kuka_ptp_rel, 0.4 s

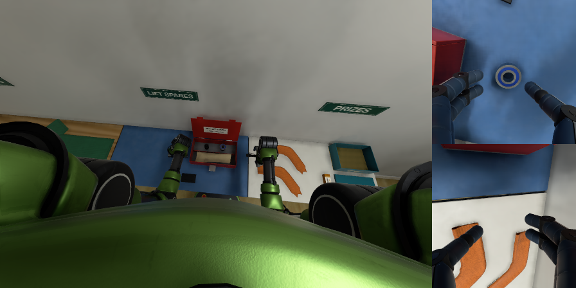R joints 0 -11 102 -3 -110 -3, 403 -224 133, 36 0 -93, 93 7 36, 58, tips 0 -38 145, 12 37 147, -12 37 146. L joints 0 -8 84 -38 -89 -70, 373 289 58, 0 0 -100, -25 97 0, 57, tips 0 38 145, 12 -36 147, -12 -36 146. Torso joints 833. Base. Camera 90 6 1014, 39 4 -92, 10 -100 0

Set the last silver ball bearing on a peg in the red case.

R: PTP_REL {A1 -0.02, A2 0.07, A3 -0.08, A4 0.00, A5 -0.02, A6 0.02}
R: GRIP(57.4)
L: PTP_REL {A1 1.67, A2 1.36, A3 -4.08, A4 -0.44, A5 3.11, A6 0.43}
L: GRIP(62.5)
L: SET_thumb({thumb_x 0.0, thumb_y 2.8, thumb_z 0.0})
L: SET_index({index_x 0.0, index_y -2.3, index_z 0.0})
L: SET_middle({middle_x 0.0, middle_y -2.5, middle_z 0.0})
